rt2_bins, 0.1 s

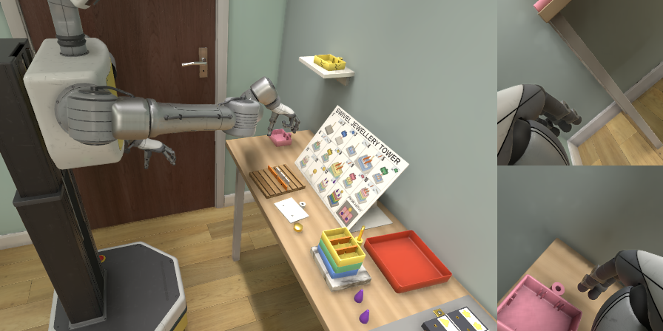R 754 153 868, 0 0 -100, 100 1 0, 100, tips 9 -7 134, 25 109 135, 7 109 135, -11 43 71. L 245 311 668, 13 5 -99, -99 5 -13, 104, tips 9 10 133, 25 -112 135, 7 -113 135, -11 -113 131. Base. Camera 182 -943 1550, 30 76 -58, 94 -33 6

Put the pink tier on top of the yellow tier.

0 131 128 121 128 128 128 37 128 129 128 128 127 128 128 128 128 128 128 128 128 128 128 128 128 128 0 128 128 128 128 128 128 128 128 128 128 128 128 128 128 128
